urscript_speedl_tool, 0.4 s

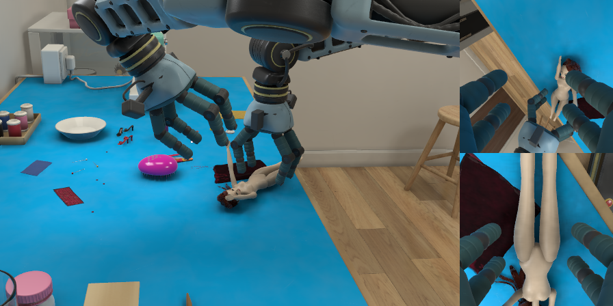R 83 387 846, 1 100 0, 84 -1 -55, 64, tips 19 -40 131, 19 40 131, -19 39 131, -19 -40 131. L -23 267 689, 60 80 8, -73 51 45, 52, tips 19 34 131, 19 -34 131, -19 -34 131, -19 35 131. Camera 417, 2 39 92, 100 -4 0

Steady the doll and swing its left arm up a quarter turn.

speedl(in_tool([-0.005, -0.001, 0.022, 0.00, 0.00, 0.00]), a=5) # right
rq_move(108) # right
set_thumb([0.000, 0.000, 0.000]) # right
set_index([0.000, 0.000, 0.000]) # right
set_middle([0.000, 0.000, 0.000]) # right
set_ring([0.000, 0.000, 0.000]) # right
speedl(in_tool([0.000, 0.000, 0.000, 0.00, 0.00, 0.00]), a=5) # left
rq_move(136) # left
set_thumb([0.000, 0.000, 0.000]) # left
set_index([0.000, 0.000, 0.000]) # left
set_middle([0.000, 0.000, 0.000]) # left
set_ring([0.000, 0.000, 0.000]) # left
